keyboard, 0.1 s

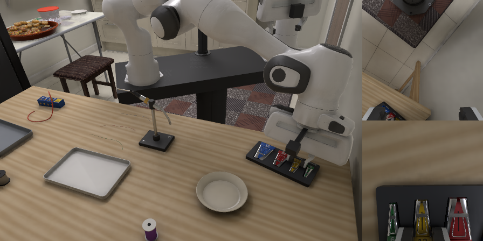R 277 489 500, -17 97 -20, -75 0 66, 20. L 326 264 873, 0 100 0, 97 0 23, 80. Camera 514, -3 57 82, 100 5 0

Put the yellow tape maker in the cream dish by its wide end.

R> x6
